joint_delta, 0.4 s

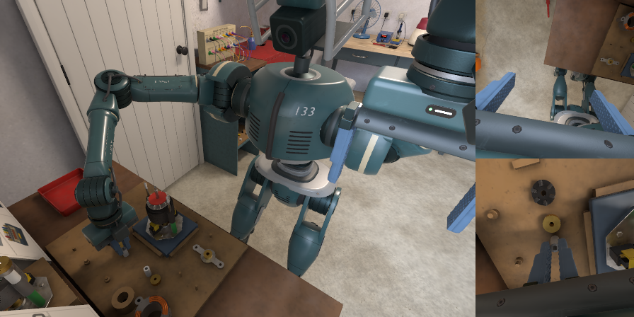R joints 101 41 -120 91 -81 67 -43, 497 -231 47, 0 0 -100, -100 1 0, 12. L joints 156 43 -123 89 -45 109 -140, 380 258 448, 0 0 -100, 0 -100 0, 110. Torso joints 377. Base. Camera 635 229 640, -65 -45 -61, -58 82 1

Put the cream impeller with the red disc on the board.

R500500500500500501500518 L500500500501500500500500 B500500500
